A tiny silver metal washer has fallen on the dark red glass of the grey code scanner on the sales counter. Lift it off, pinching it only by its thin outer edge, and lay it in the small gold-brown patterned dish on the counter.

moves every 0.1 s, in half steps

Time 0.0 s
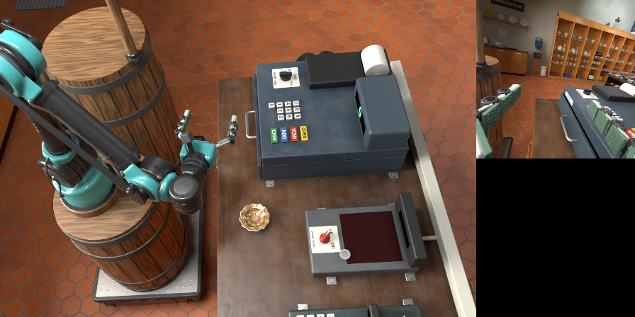C558 R464735432519507598598503480116

R499498501
R504496496499502501500
R513490485497506503500
R530484465493514507500
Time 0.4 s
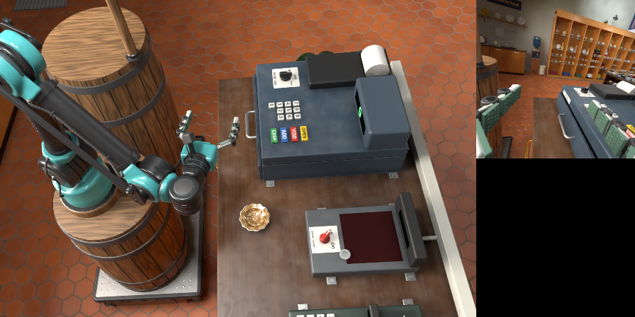C558 R466734430522509597597504477116

R550480446489524511500
R559480432487528513500
R563482425488530514500
R563486422488532514500
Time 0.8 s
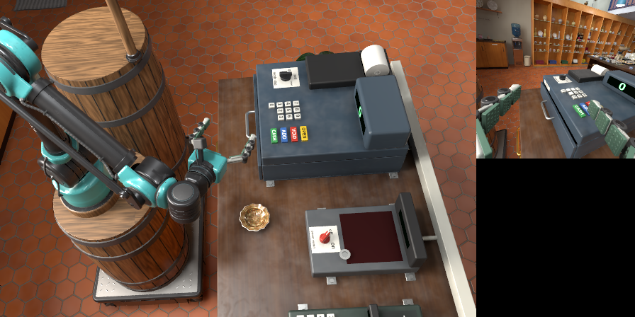C558 R479731414540520590590511458116

R562492420486532514500
R559496420486532514500
R561500419486532514494
R562504420486532514500
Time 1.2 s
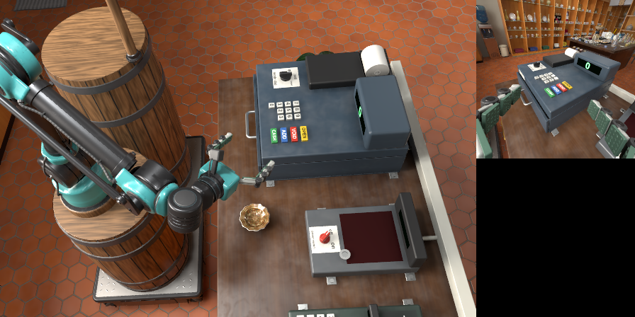C558 R492731397555534576577515438116

R562508420486532514484
R559512420487532513500
R561514422487532513475
R562520423486532514500
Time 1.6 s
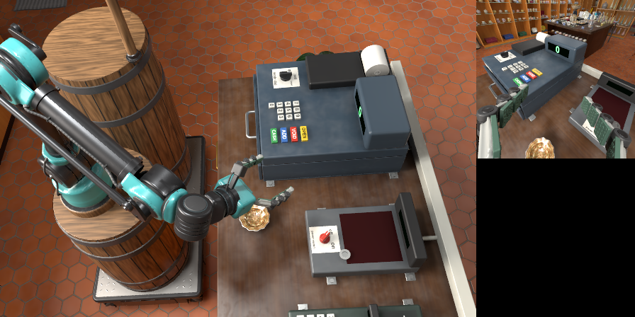C558 R505734380566547559560515421091

R562524426486532514484
R562528429486532514500
R563532430486532514486
R563538433486532514500
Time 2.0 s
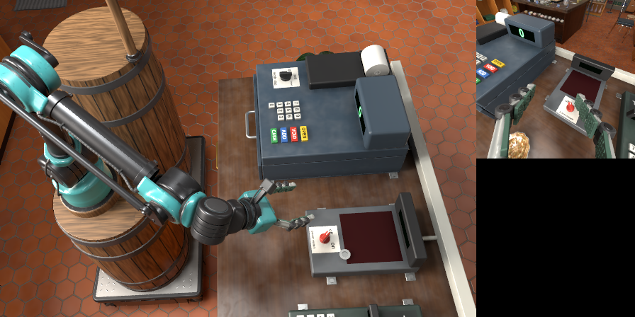C558 R517740366571557541542513410076

R565544437486530514494
R564548446486530514500
R566554453486532514500
R564556463486530514500
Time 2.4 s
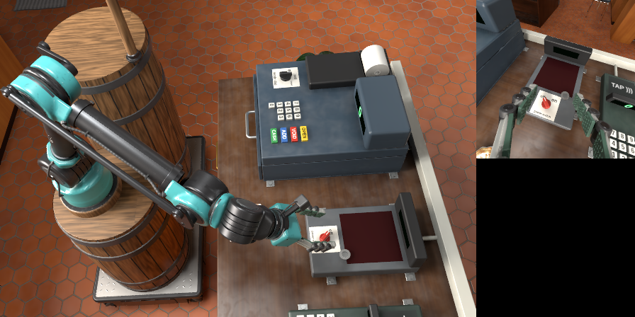C558 R533753352570569517517506402070

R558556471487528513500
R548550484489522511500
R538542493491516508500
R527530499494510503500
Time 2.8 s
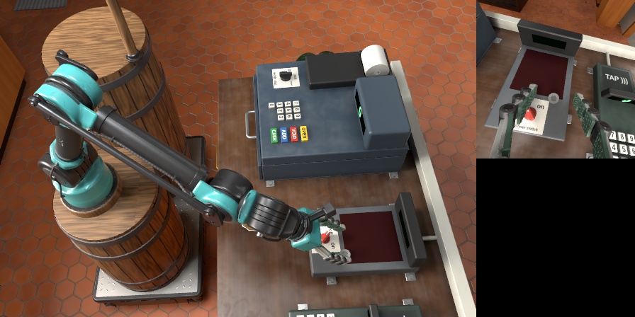C558 R543763348566575502503500400070

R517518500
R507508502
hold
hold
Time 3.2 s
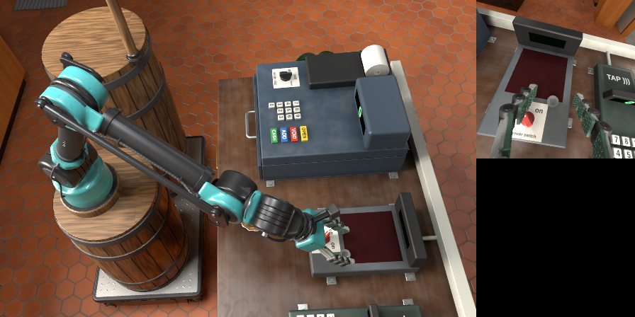C558 R544765348566575501502500400070

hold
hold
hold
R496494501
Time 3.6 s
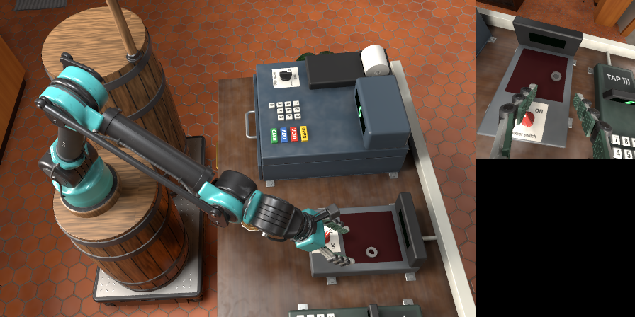C558 R544765348566575501502500400070

hold
hold
hold
R513500502500500500491
R528504503500500500475
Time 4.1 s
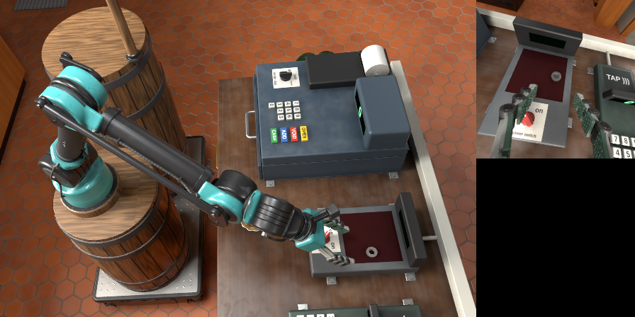C558 R544765348566575501502500400070

R545512503
R554518504500500500470
R554524504501500499500
R545526503
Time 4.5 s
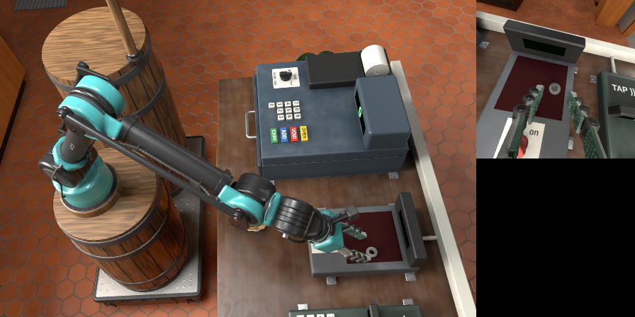C558 R556770349566575501502500400041

R533526502
R521524502
R510518502
R501510501
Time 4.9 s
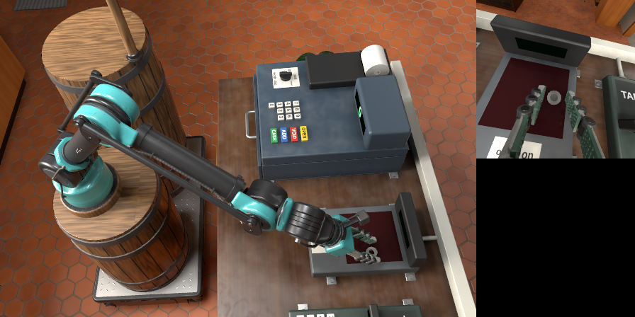C558 R562776349567575502502500400040

R499502501
R499498501
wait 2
R499496501500500500476
hold
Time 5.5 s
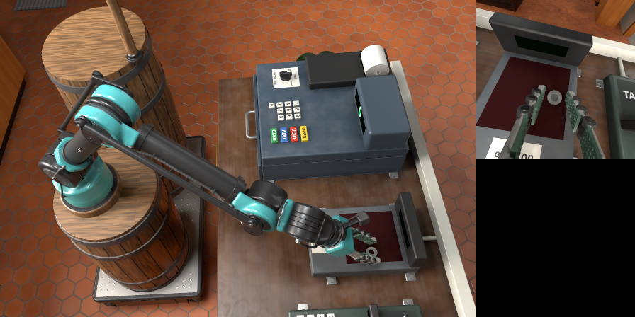C558 R562776349567575502502501400040

hold
hold
hold
hold
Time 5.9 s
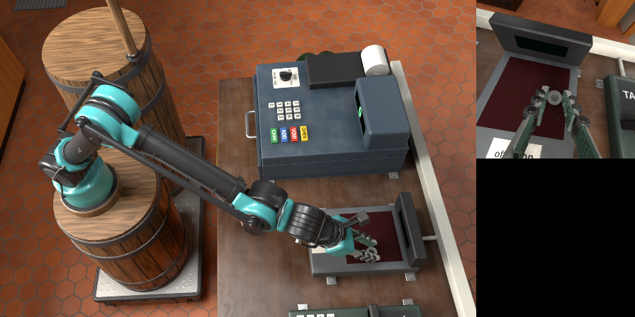C558 R562776349567575502502501400026

hold
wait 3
R496490501
R493480504500502500500
R484466507
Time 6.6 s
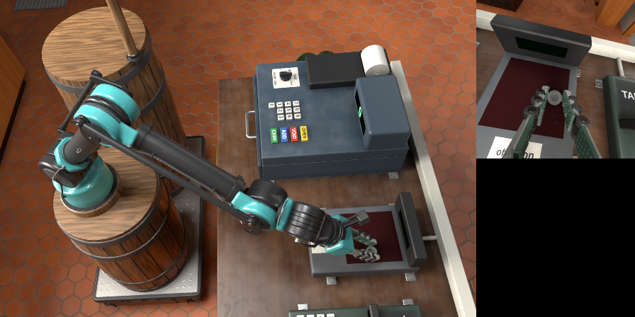C558 R562775349567575502502501400026

R473456512499504501500
R453452518499504501500
R435452527500506500500
R417458536500506500500
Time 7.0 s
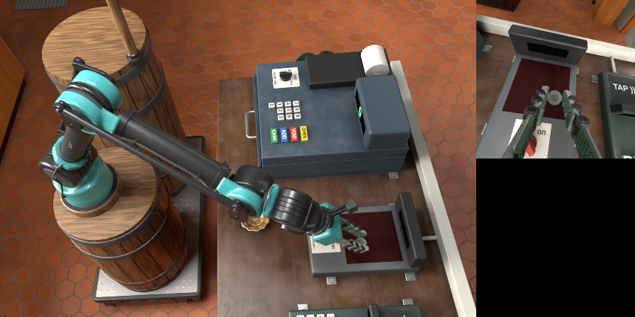C558 R554767352566575499499500400026

R406468541500506503500
R399480542500506503500
R399486542500506503500
R399494542500506503500
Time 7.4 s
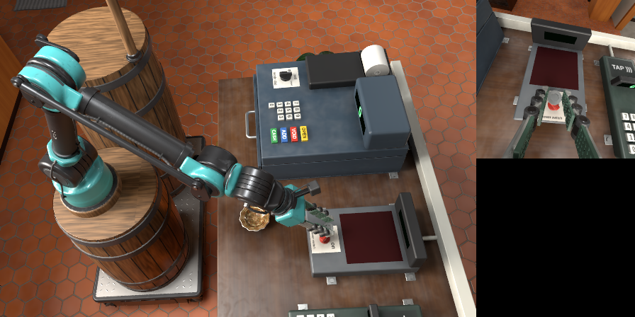C558 R532761362565576496493500400026

R399500542500506503500
R398504541500508503500
R398508541501508504500
R400518541501506504500
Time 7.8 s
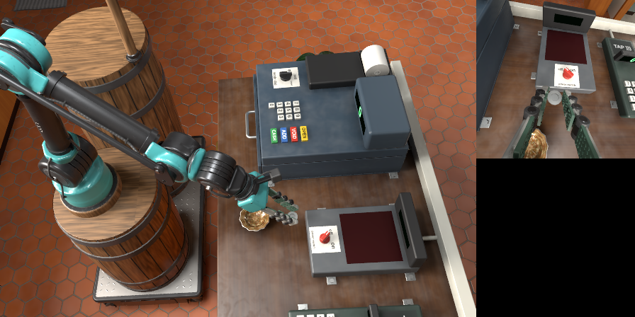C558 R510762371564577492488500401026

R403524541500506503500
R410530537500506503500
R423536533500504503500
R443538525
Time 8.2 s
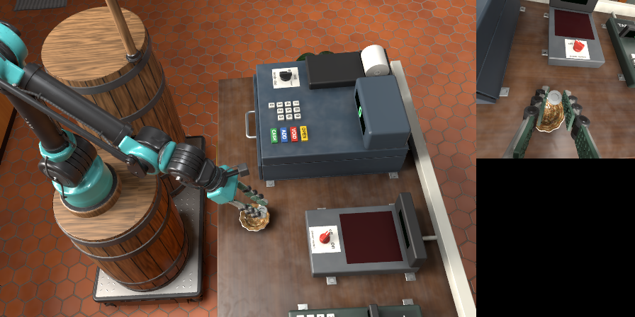C558 R491769379563577489484500401026

R460536516
R477528508
R489518505
hold
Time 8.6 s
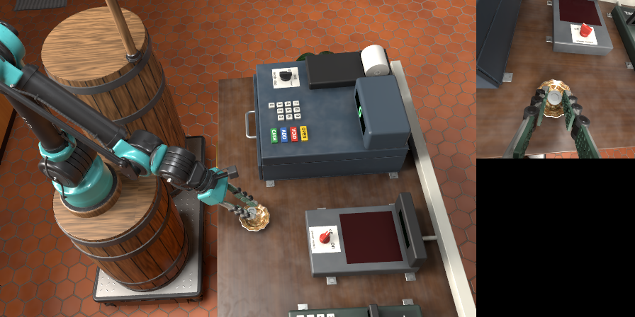C558 R485776381562578489484500401026

R499500501
hold
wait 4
R500498500
hold
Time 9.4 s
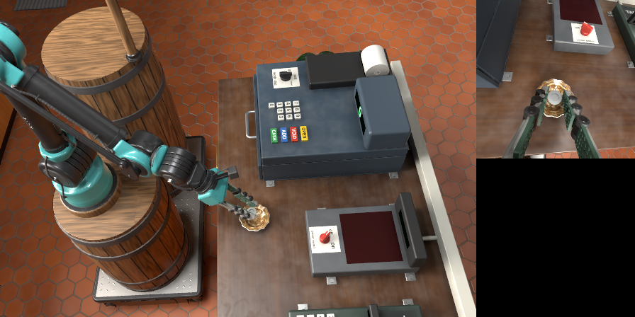C558 R485776381562578490484500401026

hold
R499498501
hold
R501502501
R504508499
R506516497
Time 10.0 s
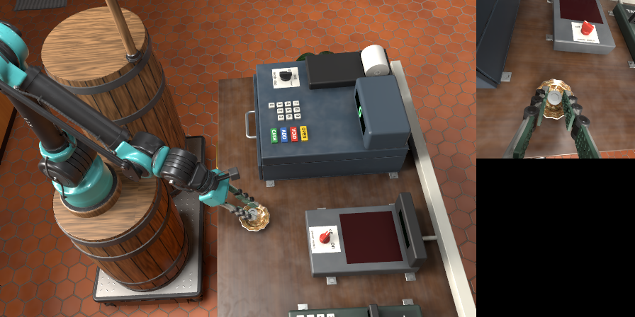C558 R486778381562578489484500401026

R506524497
R504528499
R500524500
R499516501
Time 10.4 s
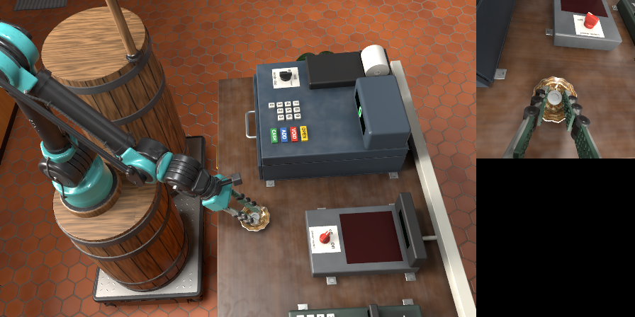C558 R487783380562578489484500401026

R499508501
hold
hold
R499498501
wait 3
R499498501500500500510
R499498501500500500507
hold
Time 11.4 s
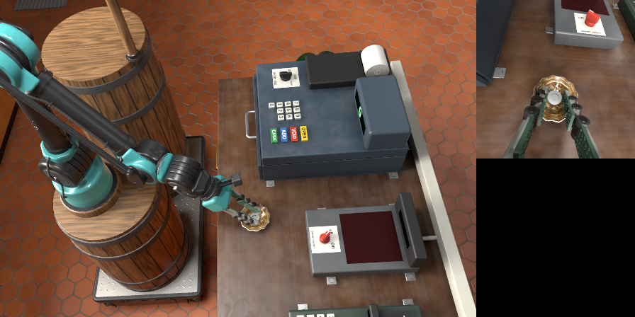C558 R487784381562578489484500401026

hold
hold
hold
R500494500
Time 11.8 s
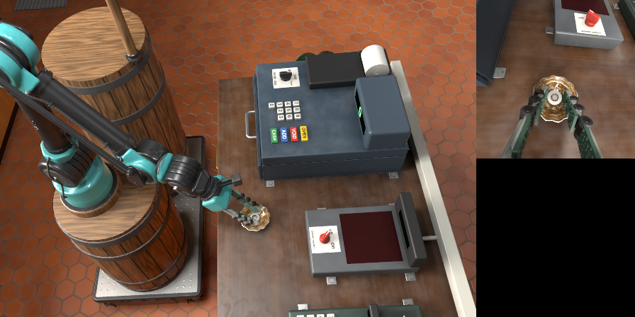C558 R487784381562578489484500401033

R497486500
R493472501500500500540
R484452504
R474434505500500500540
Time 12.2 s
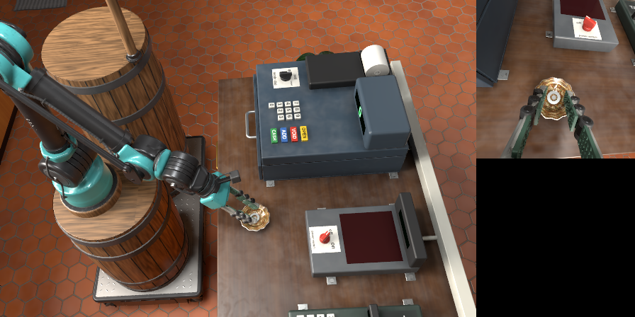C558 R486779381562578490484500401036

R462424507500500500540
R453424506499500499540
R452432508499500499540
R457446508499500499540
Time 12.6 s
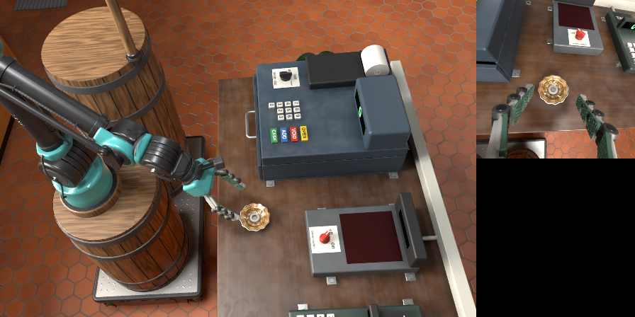C558 R478765382562578490484500401080

R470464507499500499529
R482478504
hold
hold
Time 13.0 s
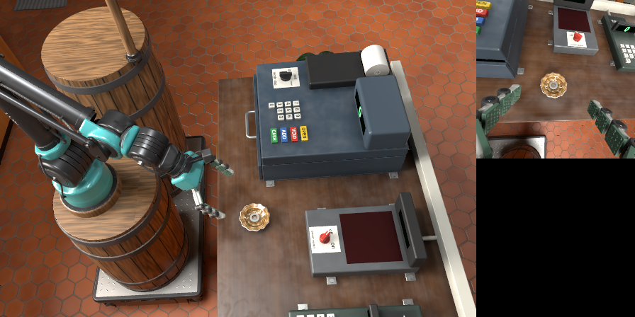C558 R472758383562578489484499401116

hold
hold
hold
hold
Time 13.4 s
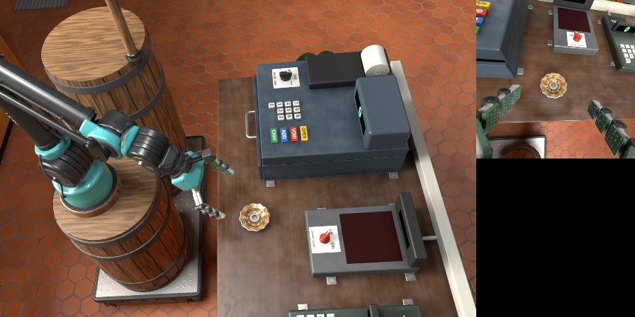C558 R472758383562578489484499401116

hold
hold
hold
hold
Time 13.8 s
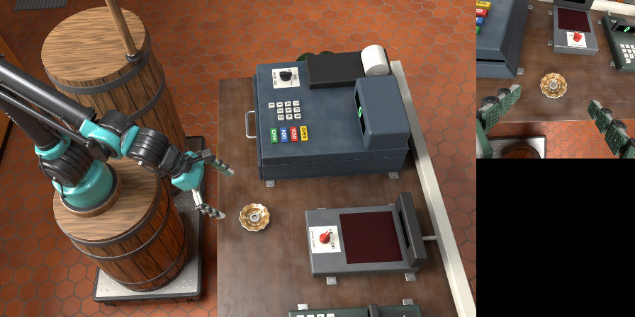C558 R472758383562578489484499401116

done
